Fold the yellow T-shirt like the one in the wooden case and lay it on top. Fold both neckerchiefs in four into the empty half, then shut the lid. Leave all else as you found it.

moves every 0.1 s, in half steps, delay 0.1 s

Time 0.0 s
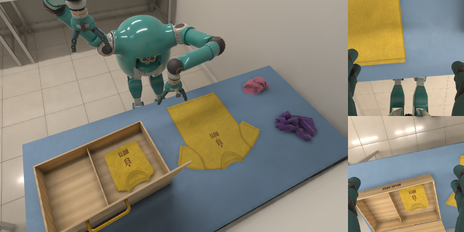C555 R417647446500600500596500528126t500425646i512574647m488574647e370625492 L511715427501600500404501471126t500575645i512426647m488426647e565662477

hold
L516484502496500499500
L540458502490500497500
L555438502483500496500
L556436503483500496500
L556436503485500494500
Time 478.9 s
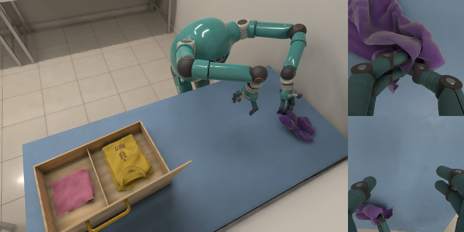C555 R601699410512599509443499582086t500448645i512551647m488551647e523654425 L680731429527585454413501451000t500505643i512494645m488493645e691663522

R490498493507502493500 L499446494497500498500
R490496493507502493500t500498500i500502500m500502500 L499444494497500498500
R489496495507502490500 L499440494498500496500
R487498493507502490500t500498500i500503500m500503499 L498440496497500498500
R487498493507502490500i500502500 L491438499497498498500e488470503
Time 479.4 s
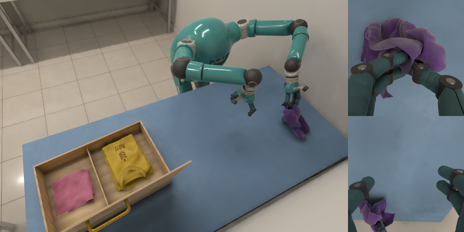C555 R598698408520597515444498583090t500446645i512553647m488553647e517656425 L680716427528583452413502451000t500505643i512495645m488493645e690657524

R487496493507500490500t500497500i500503500m500503500 L487440501495498497500e487468505
R486496492507500490500t500498500 L480438503493498495500
R484496491507500490500t500497500i500503500m500503500 L479438505493498495500
R483496490507500490500 L479436505495498497500
R483496490507500490500t500497500i500503500m500503500 L478438504495498497500
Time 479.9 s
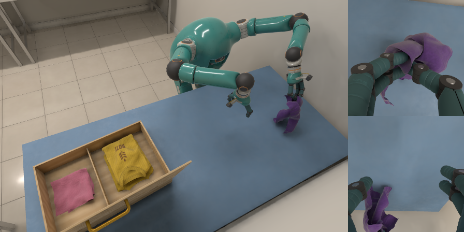C555 R594697406529593521444498583097t500442645i512556647m488557647e511658425 L675699428532579448414502449000t500505643i512495645m488493645e687649526

R484494488508500489500 L477436505492498497500
R483494490508500489500t500497500i500503500m500503500 L477436505492498497500
R483496490507500490500i500503500 L477434505493498495500e481468506
R483496490507500490500t500497500i500503500m500503500 L477436505495498497500e479468505
R483496490508500489500t500497500i500503500 L478436507495498497500e481472506
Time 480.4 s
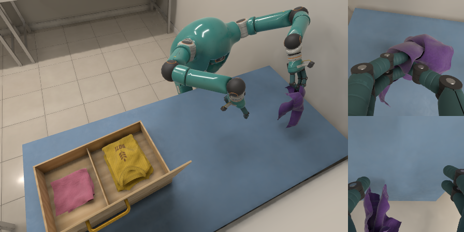C555 R590695403538588528444498583105t500439645i512560647m488560647e506661425 L669681429536575444415502448000t500505643i512495645m488493645e683641528

R483496490508500489500t500497500i500503500m500503500 L479436505493498495500e482474504
R483496490507500490500i500503500m500503500 L478436504493498495500e480474503
R484494488505500489500t500497500i500503500m500503500 L478436504492498497500
R487496491507500490500 L478442507495498497500e487490498
R489496495507500490500t500497500i500503500m500503500 L476442510495500497500e489492495
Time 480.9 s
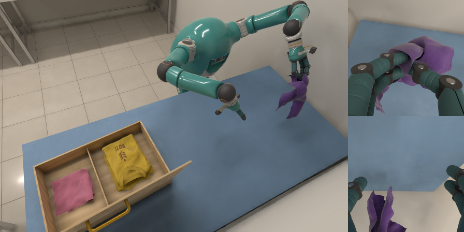C555 R585693401547582533444498583114t500434645i512565647m488565647e501663426 L663663430540570441416502446000t500505643i512495645m488493645e678635528

R490496493507500490500 L476446510495500497500t500478486e488492496
R490494493507500490500t500497500i500503500m500503500 L475444511493498495500e489492495
R491498496506500492500t500498500 L476448513495498497500e487494493
R492496494504500491500t500498500i500502500m500502500 L476448513494498498500e486490495
R492498494506500492500 L477454511495498497500
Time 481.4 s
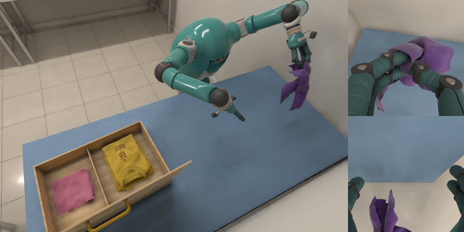C555 R583693399553576538444498583121t500430645i512569647m488569647e498665427 L657649433542566438416502445000t500505643i512495645m488493645e674633527

R492494494506502492500t500498500i500502500m500502500 L477452511
R493498495506500492500 L479456509497500498500
R493498495506500492500t500498500i500502500m500502500 L479458509495500497500
R493498495506500492500 L483462510495498497500
R493498495505500493500t500499500i500501500m500501500 L484462508e485490497
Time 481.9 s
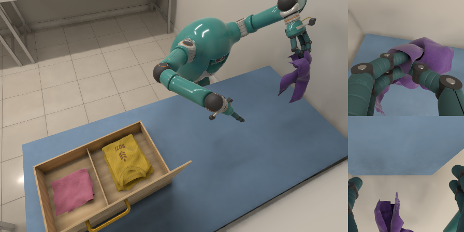C555 R581691398559569542444498583126t500427645i512572647m488572646e497666427 L651637436545562435417502444000t500505643i512495645m488493645e669628527

R494498498503500495500m500501500 L484466508497500498500e486492495
R495498497503500495500t500499500i500501500m500501500 L485468507497500498500
R495498497503500495500 L485470507
R495496497503500495500t500499500i500501500m500501500 L487474505497500498500
R495498497503500495500 L489478505
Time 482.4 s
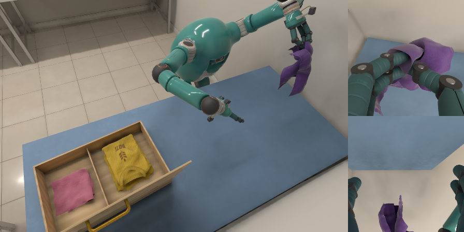C555 R580690397562565544444498583126t500426645i512573646m488573646e496667427 L647628438546560434417502444000t500505643i512495645m488493645e665626527

R497500498t500499500i500501500 L491480506
R498500499502500497500 L492482504498498499500
R498498499 L493486503
hold
hold
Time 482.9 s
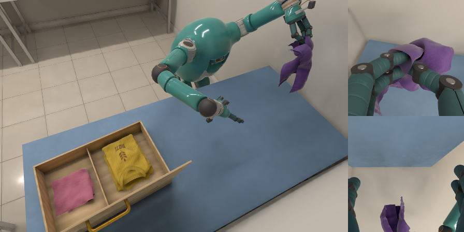C555 R579690397564562545444498583126t500425645i512574646m488574646e495668427 L645624439547558434418502443000t500505643i512495645m488493645e662624527

hold
hold
hold
hold
hold
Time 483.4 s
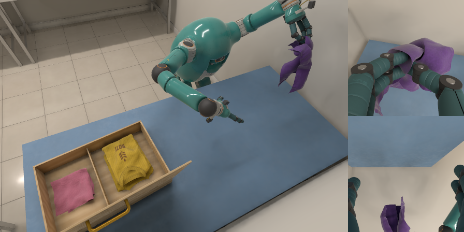C555 R579690397564562545444498583126t500425645i512574646m488574646e495668427 L646624439547558434418502443000t500505643i512495645m488493645e662624527

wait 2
B499497499
B496491496
B493485493
B491479491
L494498501 B489474489
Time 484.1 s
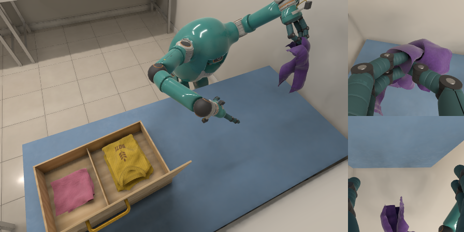C555 R570690395565562544445498583126t500425645i512574646m488574646e487668427 L638624436546558433417502445000t500505643i512495645m488493645e656624524

B487470487
B485467486
B484466485
B484465484
B485466485
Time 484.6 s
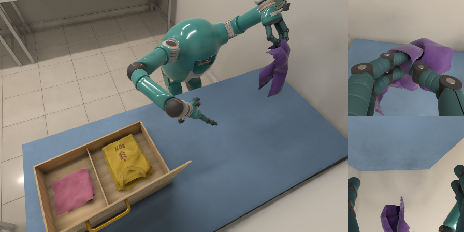C555 R542690392567562540450498586126t500425645i512574646m488574646e461668429 L612624430542558430414502449000t500505643i512495645m488493645e635624516

B486468486
B487471487
B489475489
B491479491
B494485493
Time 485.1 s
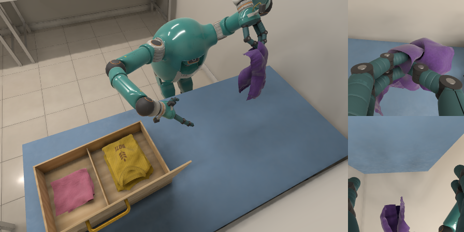C555 R519690391569562537454498589126t500425645i512574646m488574646e440668431 L590624425539558429412502453000t500505643i512495645m488493645e617624510

B496491496
hold
hold
hold
hold
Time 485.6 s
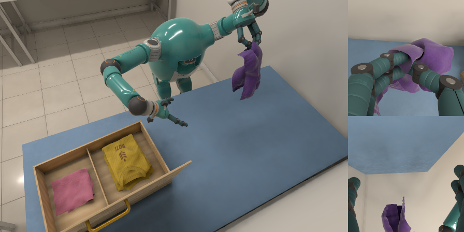C555 R516690391569562537454498589126t500425645i512574646m488574646e436668432 L587624424538558428411502454000t500505643i512495645m488493645e615624510

hold
hold
hold
hold
hold
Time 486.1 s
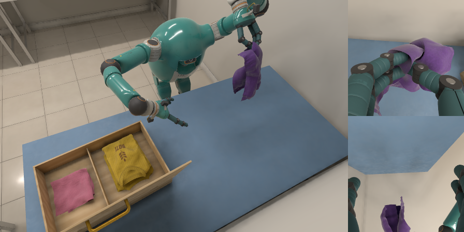C555 R516690391569562537454498589126t500425645i512574646m488574646e436668432 L587624424538558428411502454000t500505643i512495645m488493645e615624510

hold
hold
hold
hold
R504500501 L502506501
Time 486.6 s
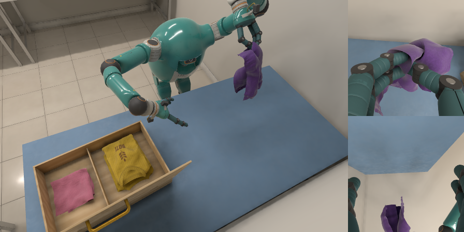C555 R516690391569562537454498589126t500425645i512574646m488574646e436668432 L587624424538558428411502454000t500505643i512495645m488493645e615624510

R509498504 L502512501
R515498506 L503520502
R520496507 L505526503
R523496509500502500500 L508530503
R527496510 L508534503
